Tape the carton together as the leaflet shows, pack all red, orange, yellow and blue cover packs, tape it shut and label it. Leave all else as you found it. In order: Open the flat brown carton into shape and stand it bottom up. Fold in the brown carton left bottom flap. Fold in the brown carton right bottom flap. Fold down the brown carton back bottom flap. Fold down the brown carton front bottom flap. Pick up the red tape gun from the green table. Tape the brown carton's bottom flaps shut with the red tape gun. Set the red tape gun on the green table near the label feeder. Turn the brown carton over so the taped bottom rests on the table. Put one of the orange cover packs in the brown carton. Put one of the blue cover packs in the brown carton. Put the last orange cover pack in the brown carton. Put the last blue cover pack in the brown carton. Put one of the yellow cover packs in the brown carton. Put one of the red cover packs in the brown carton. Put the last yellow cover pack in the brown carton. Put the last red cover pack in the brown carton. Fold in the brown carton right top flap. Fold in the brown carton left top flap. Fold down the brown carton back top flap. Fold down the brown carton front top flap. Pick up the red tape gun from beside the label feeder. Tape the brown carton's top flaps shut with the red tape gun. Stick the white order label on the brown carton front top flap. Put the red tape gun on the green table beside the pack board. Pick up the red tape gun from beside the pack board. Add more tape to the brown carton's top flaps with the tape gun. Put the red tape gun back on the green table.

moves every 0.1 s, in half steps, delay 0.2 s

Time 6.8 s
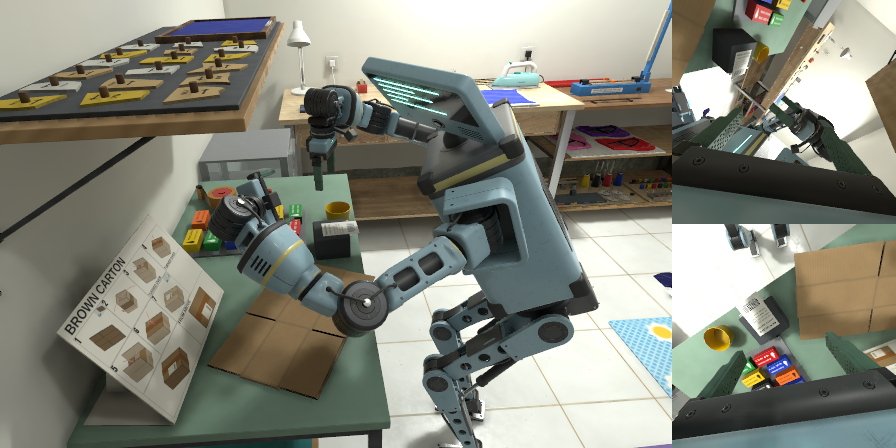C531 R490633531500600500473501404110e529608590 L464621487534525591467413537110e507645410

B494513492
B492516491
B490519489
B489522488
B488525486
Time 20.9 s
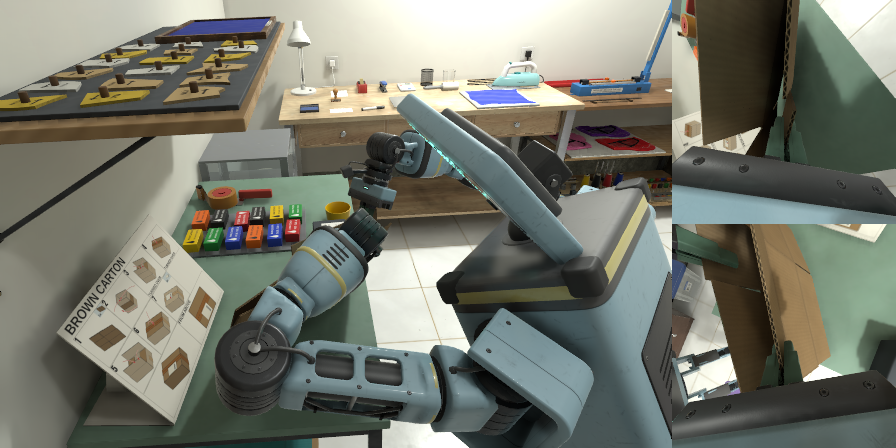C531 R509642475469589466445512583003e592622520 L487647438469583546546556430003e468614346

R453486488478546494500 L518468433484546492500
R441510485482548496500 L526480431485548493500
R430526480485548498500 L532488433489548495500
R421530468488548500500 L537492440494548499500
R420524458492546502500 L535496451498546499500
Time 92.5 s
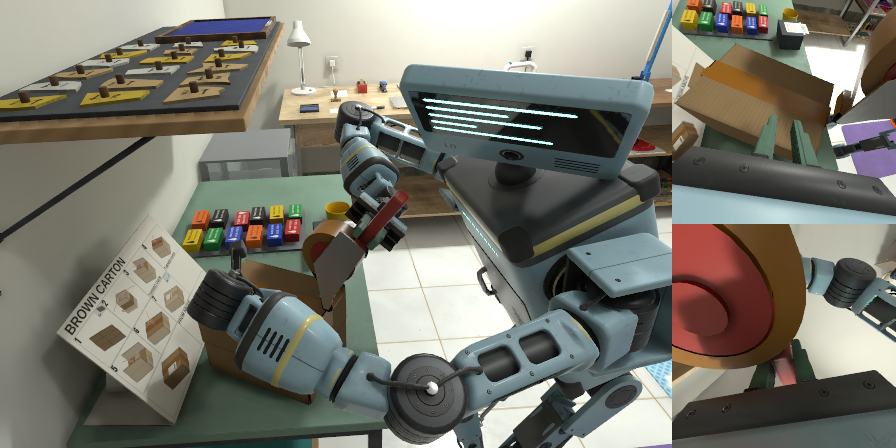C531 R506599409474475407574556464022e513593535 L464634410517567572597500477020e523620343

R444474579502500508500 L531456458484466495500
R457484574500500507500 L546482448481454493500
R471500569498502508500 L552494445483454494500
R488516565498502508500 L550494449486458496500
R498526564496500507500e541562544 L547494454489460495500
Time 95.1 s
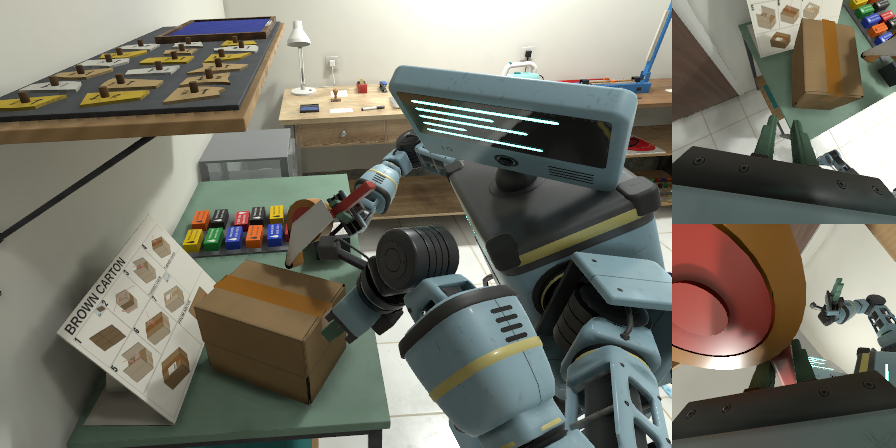C531 R499624473472443423547562437022e567626566 L491618372455582535561500579020e543607290

B509533437
L500500500500500500500 B508531442
R500498500500500504500 B507527449
R500498500 B506522458
B504516469
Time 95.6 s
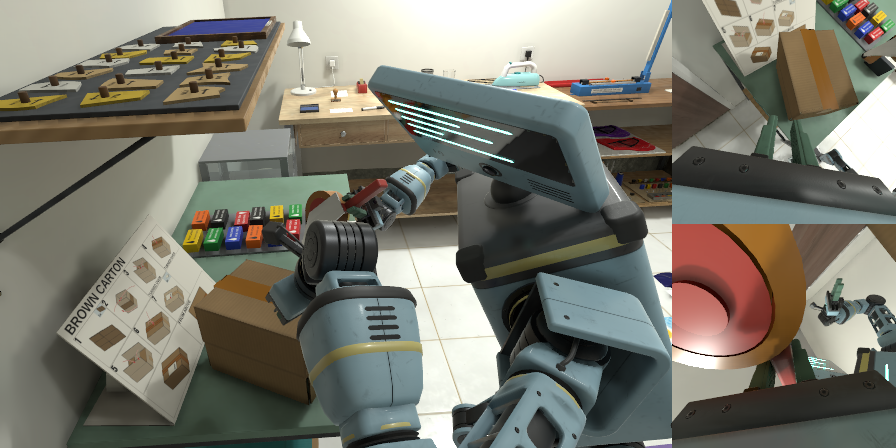C531 R506624480455443431531562428022e593626555 L475618382464582545578500563020e508607291

L501500503 B503510480
hold
hold
hold
hold
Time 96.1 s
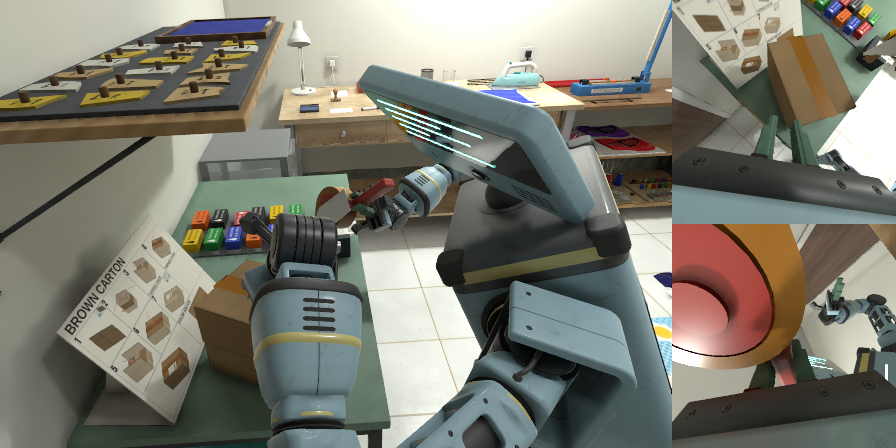C531 R508624482450442435525562426022e599626550 L470618387468582547583500556020e498607293

hold
hold
hold
R498502499506500501500
R487520502530496497500
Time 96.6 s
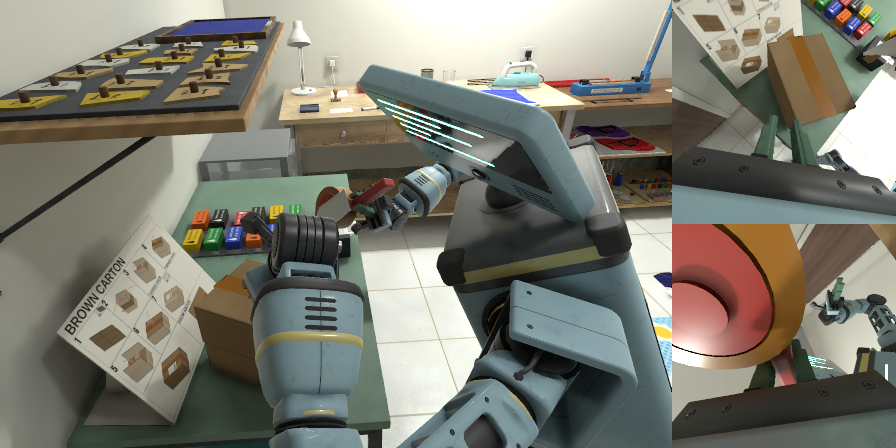C531 R509624482450442435525562426022e599626551 L470618388468582547583500557020e498607293

R477542507558494494500
R470556514572492490500
R466562517575490492500
R465566518574488494500e463458499
R464568520573484496500e451450496
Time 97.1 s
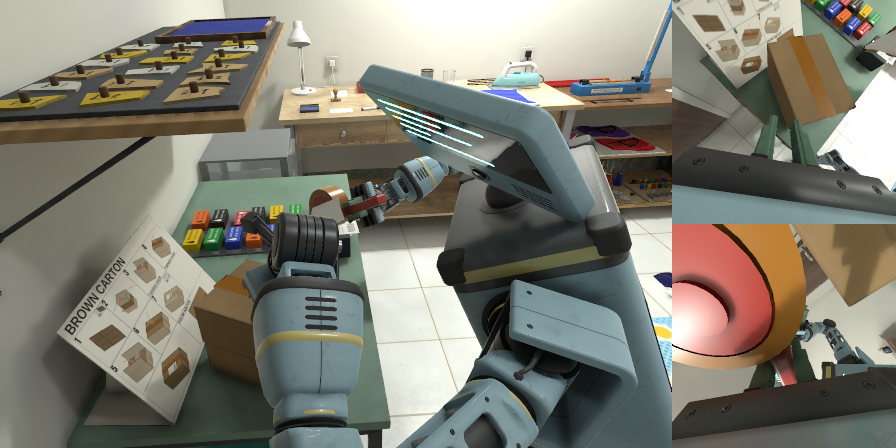C531 R503636484454483413533587465022e599620551 L470618388468582547583500557020e498607293

R464570525573480496500e435446491
R464572527571478495500
R465574530570476494500
R466570533570472494500
R466568533568468493500e410462463
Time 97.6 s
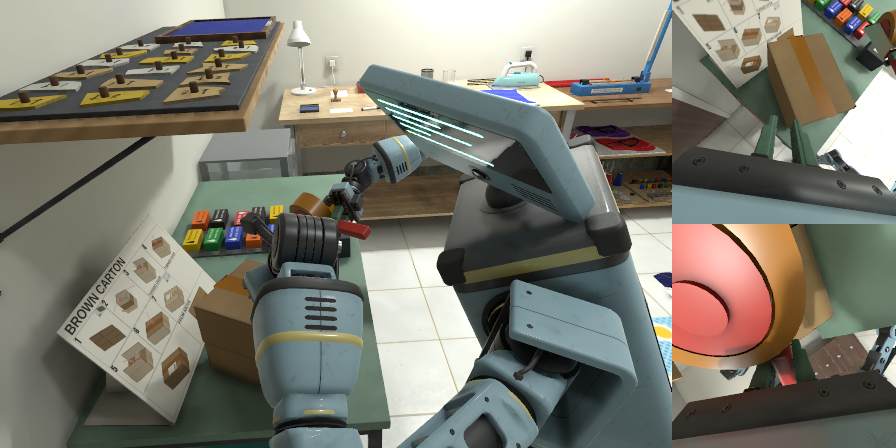C531 R493655491472543414539587531022e581607548 L470618388468582547582500557020e498607293

R466566536566466492500e404478457
R466566536564464488500e402488449
R469564535562462487500e404496443
R472558534561460486500e404506434 Le499500502
R473556535558458482500e409518427 Le500502500
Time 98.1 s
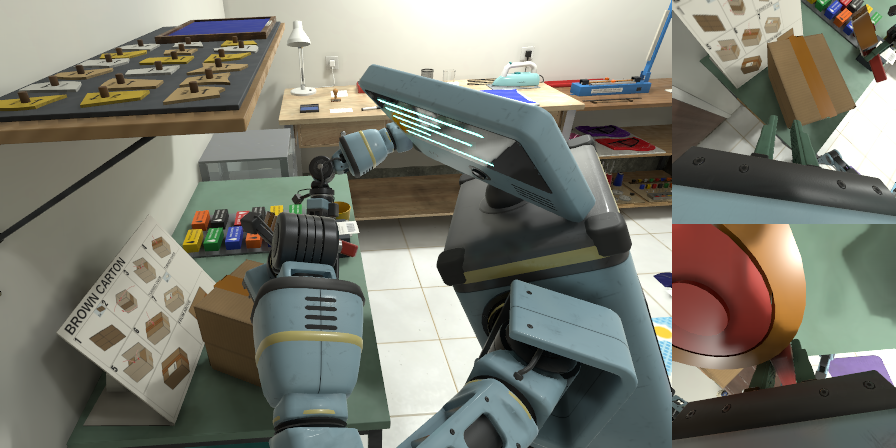C531 R484673501503587450527547584022e556601535 L470618388468582547582500557020e498607293

R476550532555458480500e412526422
R478550529550460479500e419538422
R487570520536470484500e442556441
R494586510519484493500e465564465
R498574503506494499500e479550480
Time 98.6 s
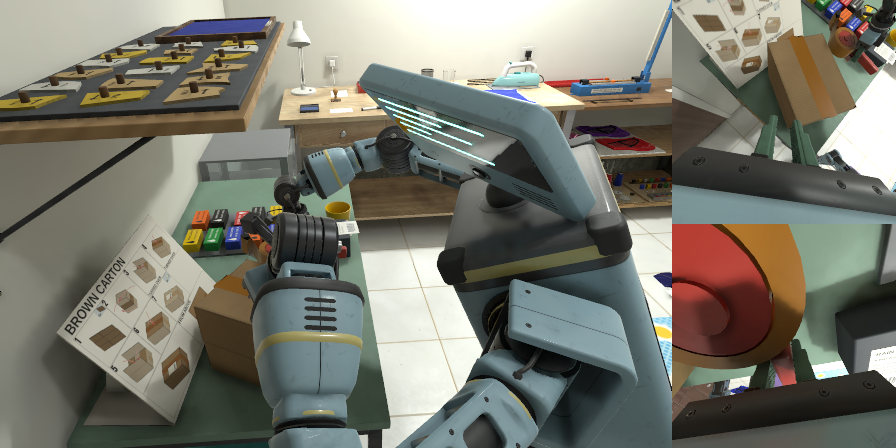C531 R478689509530596500498500600022e535610515 L470619387468582547582500557020e498608293

R503560499
R501526498
hold
hold
hold
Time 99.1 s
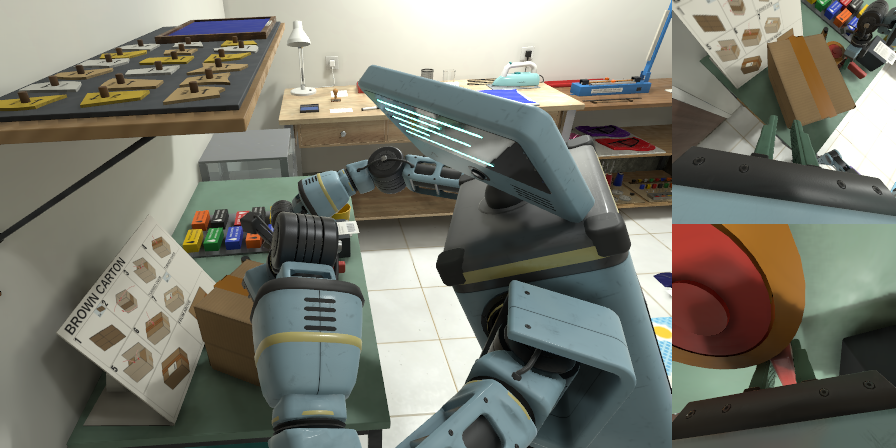C531 R478701510531595504496498600022e532618512 L470618387468582547583500557020e498608293

hold
hold
R499498497
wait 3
R500500500497500501528
hold
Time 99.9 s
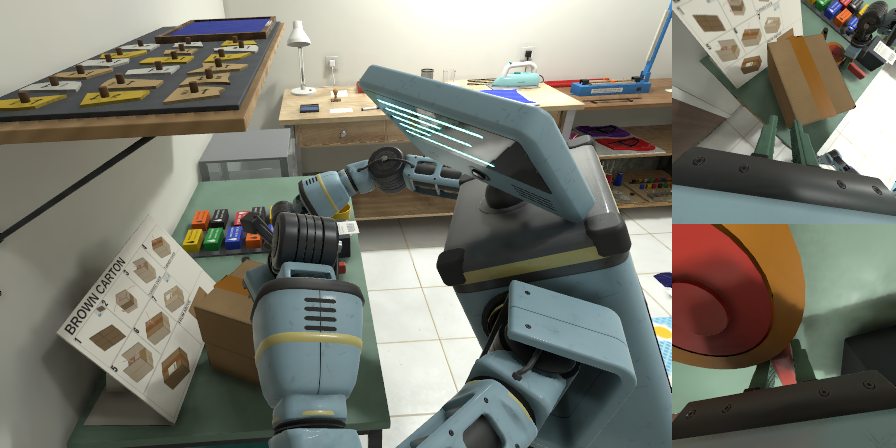C531 R478701510531595503496498600022e532618512 L470618387468582547583500557020e498608293

hold
hold
hold
hold
hold
hold
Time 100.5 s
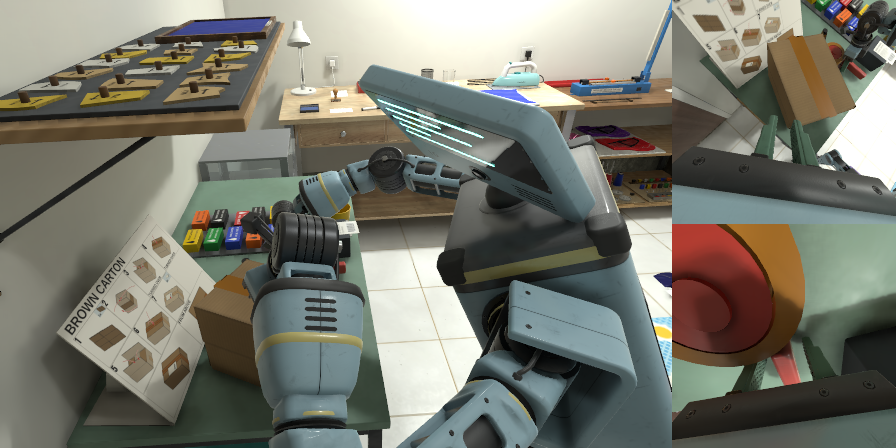C531 R478701510531595502496499600050e532618512 L470618387468582547583500557020e498608293

R500456500 L492512505517484480540
R501414498500500500540 L484526507531468461540
R499404494498508503540 L478534505536462449540
R501426487494520506540 L477536507534464448540e517520480
R500450477486538508527 L475538510532464444538e514516485
R498472468479552511500 L475538510527466444500
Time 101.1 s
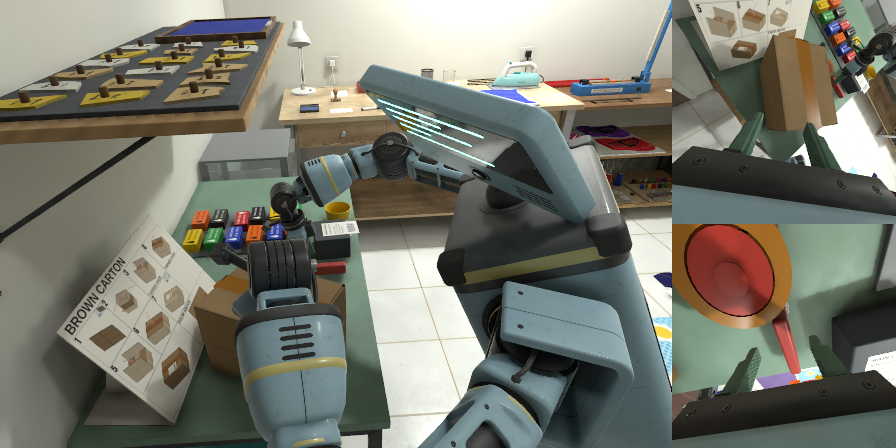C531 R478684508528596499502501600082e536608517 L466625389481577561559460570071e501613289

R497482463474560512500 L473540509526468443500
R497484458473560509500e539492540 L471542508524468442500
R497480456471560505500e536494536 L471542508522470438500
R498478454468560502500e541498537 L471542508518472436500
R500476455464558497500 L470544510516474437500
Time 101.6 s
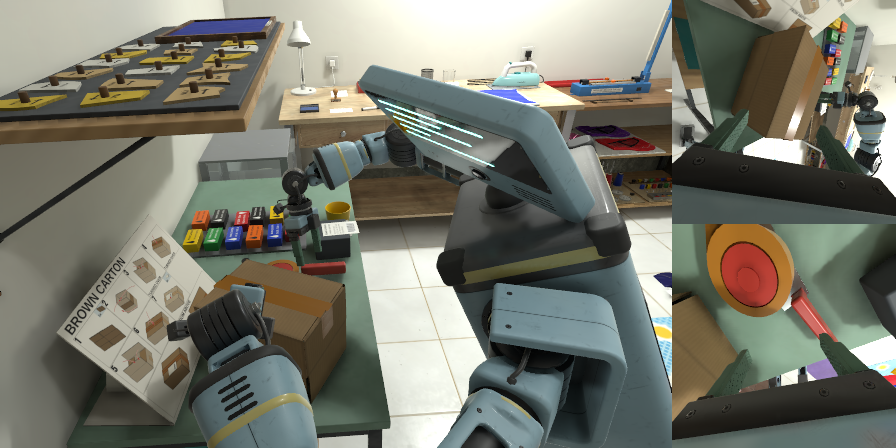C531 R478677498511594467551524583095e545605527 L458636391500566575505425566095e501618289

R497474456463556496500 L470542510514476436500
R497476456462554493500 L470542507510478434500
R498474454460552489500 L471540505509480433500
R500474455457550485500 L472538507507484431500
R498474457454548483500 L474538508504486429500
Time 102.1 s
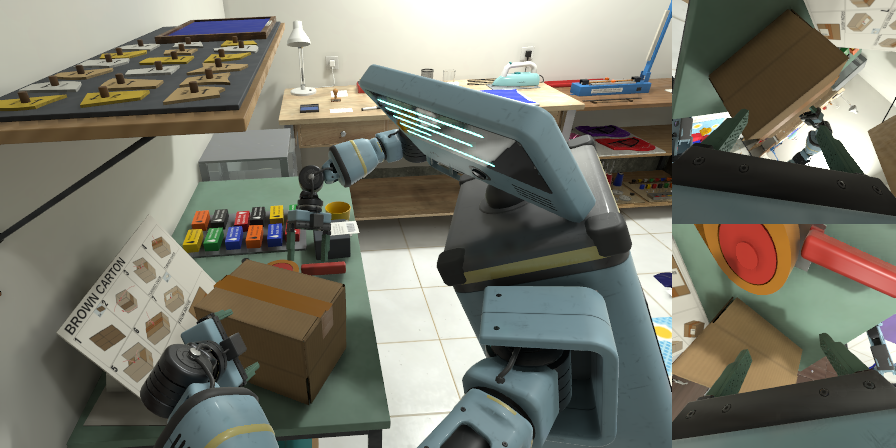C531 R477671486490577437585540535095e556607536 L450647393518550585446433551095e496625295

R499474460452544482500 L474536508501488430500
R499474460450542481500 L475534506499490429500
R499474464450538478500 L479530504496494430500
R499474464448536477500 L482526503494496433500
R498476468446532476500 L489514503496498460500
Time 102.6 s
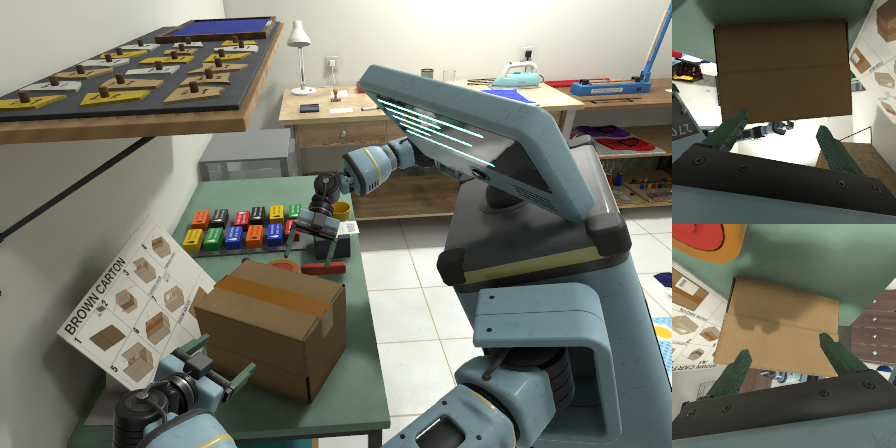C531 R477664474471548418595526481095e564615541 L444656395537530588411483543095e489633306

R499482471448526477500 L498510503499500486500
R496512476466516486500 L504526509
R493544477487506494500 L508548517
R489560479 L510562522
R489558479e477530484 L509558520
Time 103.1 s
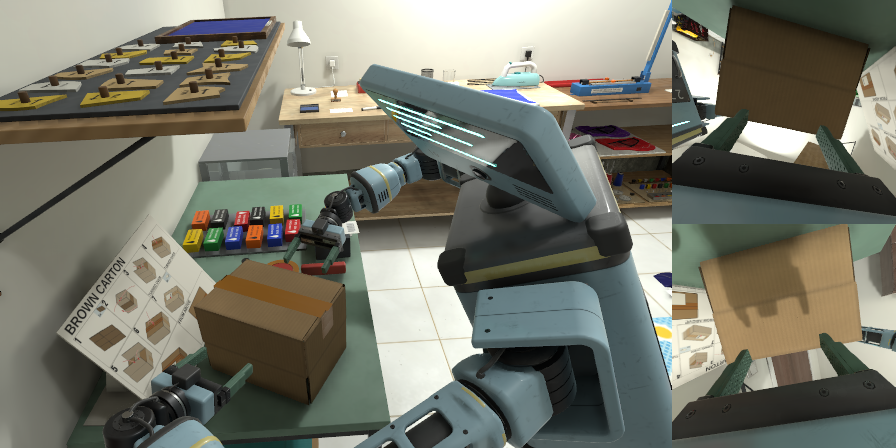C531 R476664467459524412591499458095e567627542 L443663397541524588409500542095e487637312

R494538487 L507536511
L502512504
hold
hold
R493504477 L512504531
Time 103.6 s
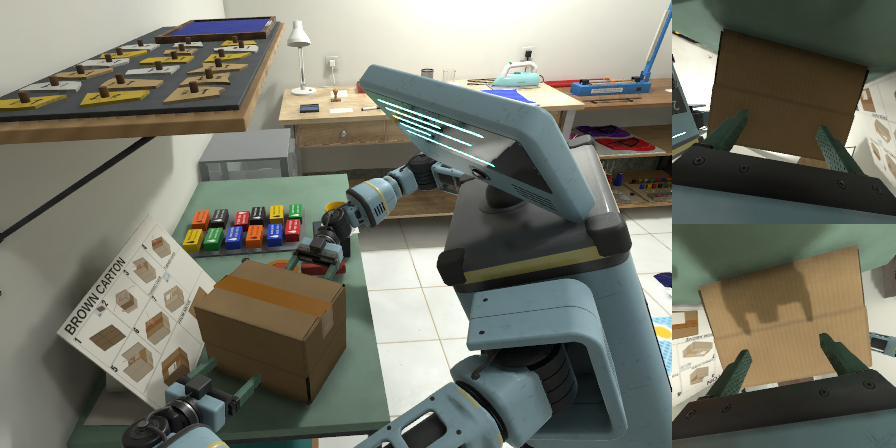C531 R475672464459524412591500458095e563631540 L445672400541524588409500542095e487641314

R488510455 L524510560e494502513
R486510454 L527510559
R488504467 L517504541
R490500475 L513502529
R492500479 L511502521
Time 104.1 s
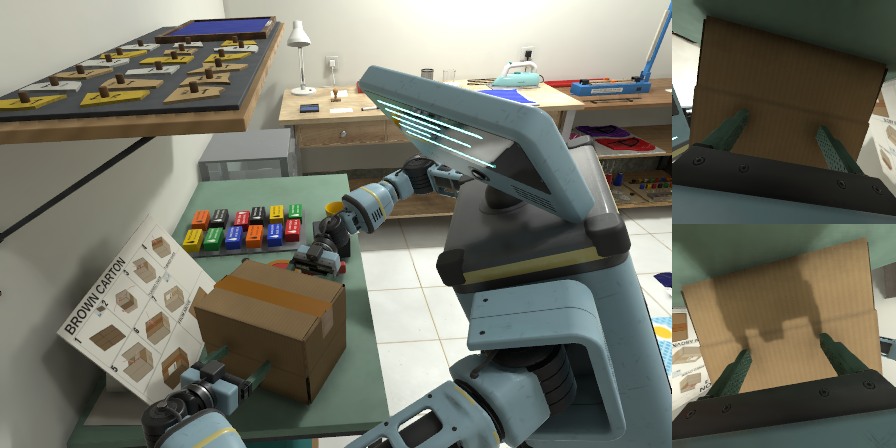C531 R472674456460524412591500458095e559633537 L449673411541524588409500542095e486642317

R493502484 L511500516
hold
hold
R497468486505502519500 L511468516512502515500
R497436486507500537500 L508436517524504529500
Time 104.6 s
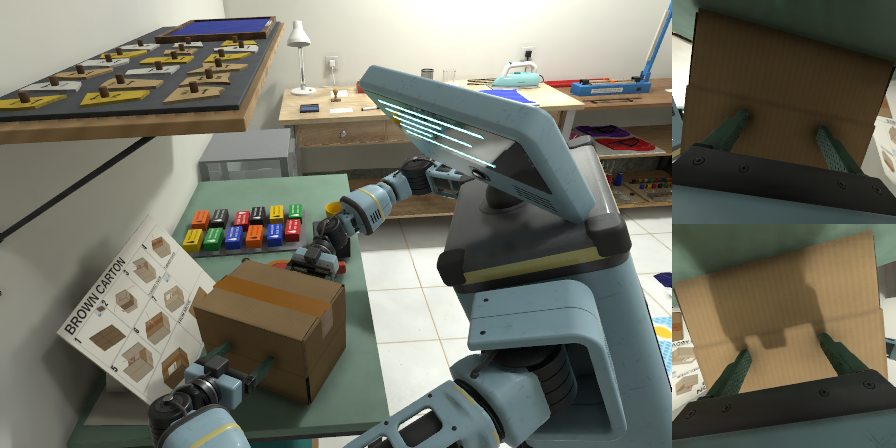C531 R471674455460524412591500458095e558633536 L449673412540524588409500542095e486642317

R498424487512500550500 L511426516532504539500
R501436487514498558500 L513436517537506546500
R503450488516498562500 L513450520541510549500
R504464490516498562500 L512464522539512547500
R505472491517496560500 L514474523538514549500
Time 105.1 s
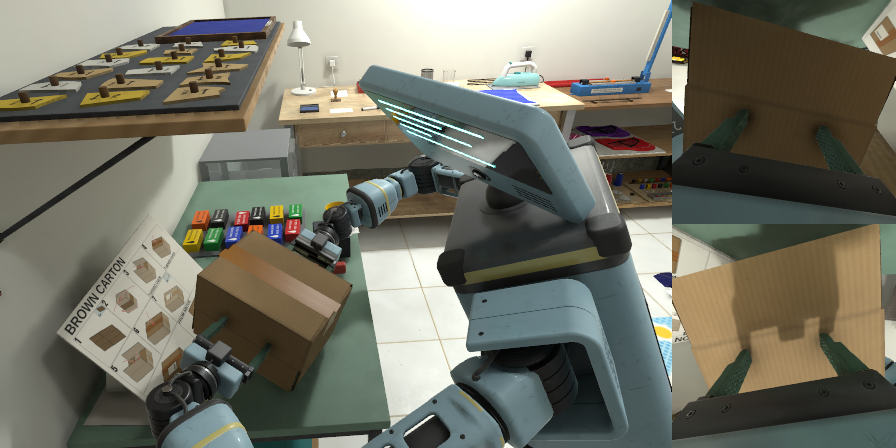C531 R472658455452513413581544462095e565636539 L450657413537513592419456539095e488642313

R506480490519496561500 L515482521538514549500
R506494490520496559500 L515496521537514551500
R505504491524496560500 L514508523536512553500
R505512491525498558500 L514516523533512553500
R505516491526500556500 L515520521533512553500
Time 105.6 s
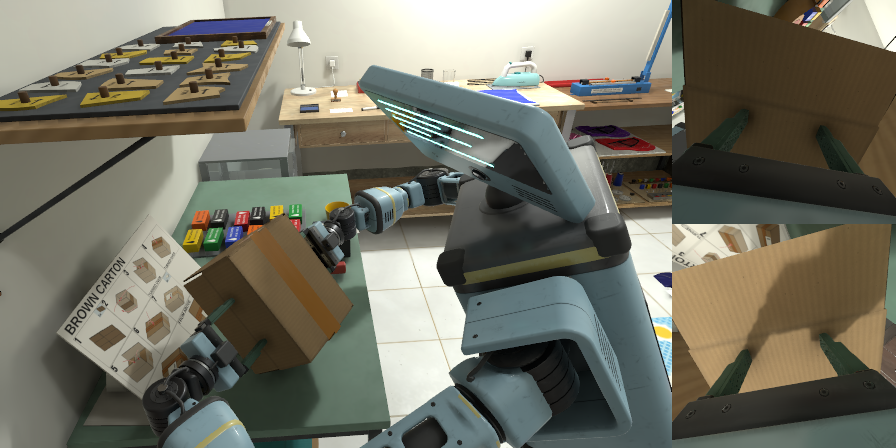C531 R475656456451502413547585476095e570647538 L451654415544501590454415524095e487649319

R505522491529502556500 L515528521532508555500
R505524491531502557500 L513530520532506555500e503520525
R506518490531502557500 L513524520532506555500
R508506491531502557500 L513512520532504555500
R509490489531502557500 L513498520532504555500
